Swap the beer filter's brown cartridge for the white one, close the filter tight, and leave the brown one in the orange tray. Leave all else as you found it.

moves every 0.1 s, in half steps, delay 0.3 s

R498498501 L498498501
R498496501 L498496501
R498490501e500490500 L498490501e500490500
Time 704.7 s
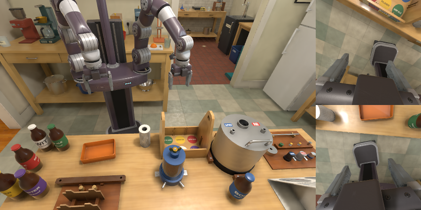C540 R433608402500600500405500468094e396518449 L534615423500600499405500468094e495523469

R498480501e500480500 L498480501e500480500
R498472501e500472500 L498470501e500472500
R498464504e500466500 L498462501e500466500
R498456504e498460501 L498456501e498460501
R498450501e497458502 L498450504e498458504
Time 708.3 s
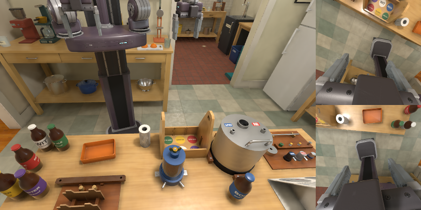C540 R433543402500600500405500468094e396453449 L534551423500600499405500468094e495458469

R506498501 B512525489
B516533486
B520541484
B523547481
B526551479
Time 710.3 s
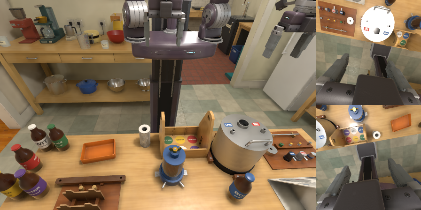C540 R507543379500600500400500493094e482453434 L610551374500600499400500493094e583458429

hold
hold
hold
hold
hold
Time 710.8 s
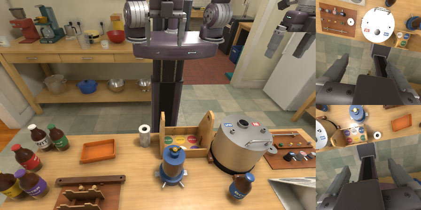C540 R508543378500600500400500494094e485453433 L611550373500600499400500494094e585458427

hold
hold
R486510497 L481506496500506500500
R473524489500502500500 L465516488500514500500
R457540481500504500500 L444530476500524500500
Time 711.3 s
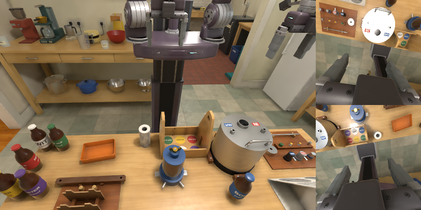C540 R509543378500600500400500493094e485453433 L612551372500600499400500494094e586458427

R445554473500504500500 L427538468500532500500
R437562468500504500500 L417542465500536500500
R434562468498506501500 L414544464498536501500
R435562470498506501500 L414544464498536501500
R436562471498504501500 L416544466498536501500
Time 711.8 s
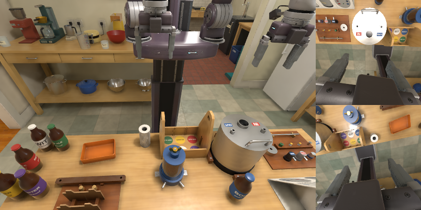C540 R499554373500600501400500496094e485455427 L599558366500600500401500515094e583460422

R436562471498504501500 L418544467498536501500
R436564471498506501500 L416542463498536501500
R437562468498506501500 L416542463499536503500
R437562468498504501500 L417544465499536503500
R438562470497504502500 L417544465498536501500
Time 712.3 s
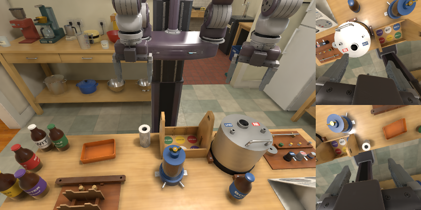C540 R482571364501600501400501501094e481462410 L575571356501600500412501547094e575466409

R443558474497504502500 L417544465498536501500
R455544480498504501500 L417544465498536501500
R469528487 L418542467498534501500
R485514496 L418542467499536503500
L420544465499538503460
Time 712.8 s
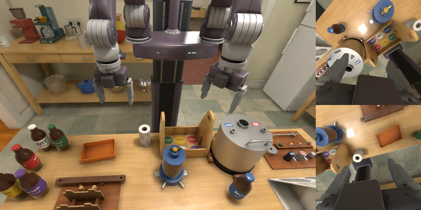C540 R465588355501600501400501505094e472473394 L552584345501600500433500574094e564477397

L423550466498542501460
L429558469497546502460
L447572476497540502489
L464580483498532501500
L482568491499524503500
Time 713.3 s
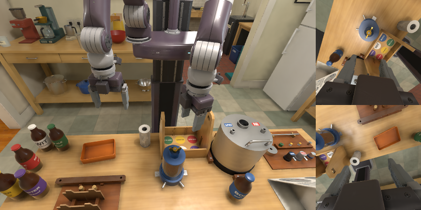C540 R462591353500600500400500506094e469477391 L530597335501600501465500594054e550494387

L496548498499516503500
L501524502498508501500
hold
hold
hold
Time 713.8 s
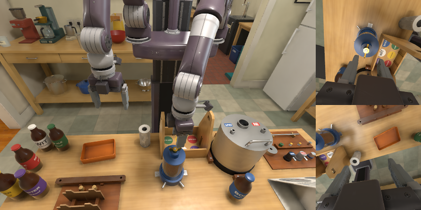C540 R462591353500600500400500506094e470477391 L523615332500600501488499599047e544512381

hold
hold
R504496502 L504498502
R505496504 L505496504
R505496504
hold
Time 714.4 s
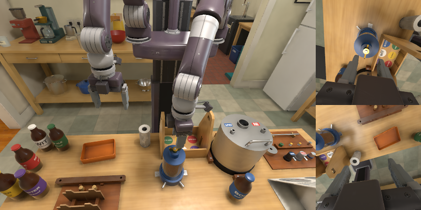C540 R462591353500600500400500506094e470477391 L523615332500600500489500599047e544512381

hold
hold
L498512497498506501500
L493526493498510501500
L492540491500510500500
L493546493500508500500
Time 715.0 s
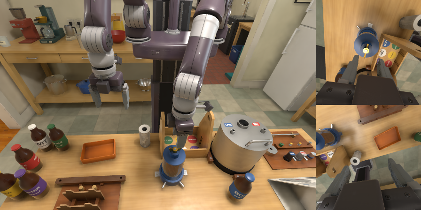C540 R463591353500600500400500506094e470476392 L523614332500600500489500599047e544512381

L496544498
L500534500498502501500
L502518503
hold
L502498503
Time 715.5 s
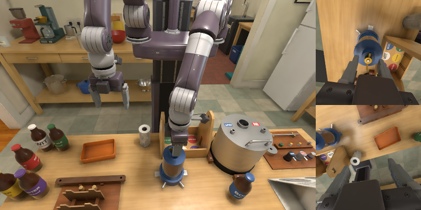C540 R463591353500600500400500506094e470476392 L521625330500600501496499600047e543523379

L501498502500500500460
L503498501500500500460
L504498502500500500467
hold
hold
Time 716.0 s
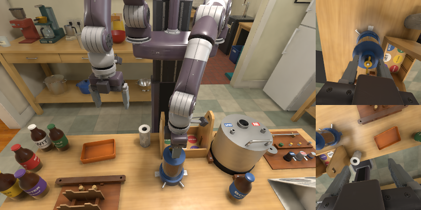C540 R463591354500600500400500506094e470476392 L521628330500600500497500600033e543526379

hold
L503498501500454500500
L503498501499406498500
L504498502499390498500
L502498503499392498500
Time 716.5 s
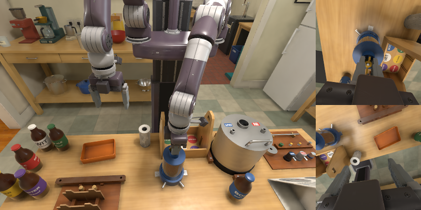C540 R463591353500600500400500506094e470476392 L521628330500600500492500600018e543526379

L502498503499392498500
L502498503497398499500
L502498503498438501500
L501498504500480500500
hold
